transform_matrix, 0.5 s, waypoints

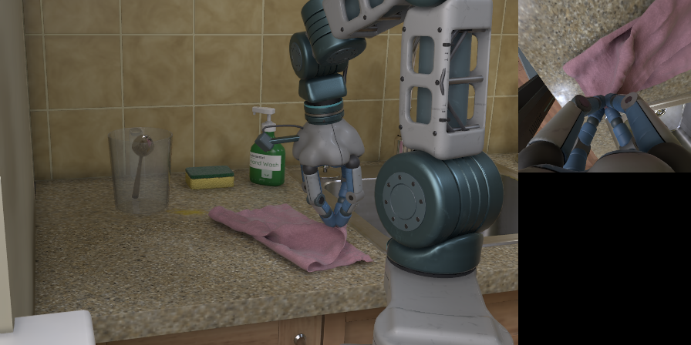R 115 -428 984, -15 -8 -99, -69 -70 16, 1, tips 0 -7 160, 11 0 160, 0 13 159, -12 0 160. Camera 263 616 1355, -2 -96 -28, -100 2 3
matrix: 0.707 -0.691 -0.151 0.115 -0.705 -0.705 -0.078 -0.428 -0.053 0.161 -0.985 0.984; gripper: 0.001; thumb: 0.000 -0.007 0.160; index: 0.011 0.000 0.160; middle: 0.000 0.013 0.159; ring: -0.012 0.000 0.160

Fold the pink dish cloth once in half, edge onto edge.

matrix: 0.666 -0.730 -0.155 0.112 -0.745 -0.662 -0.079 -0.424 -0.045 0.168 -0.985 0.984; gripper: 0.000; thumb: 0.000 0.005 0.153; index: -0.002 0.000 0.153; middle: 0.000 0.000 0.152; ring: 0.002 0.000 0.152
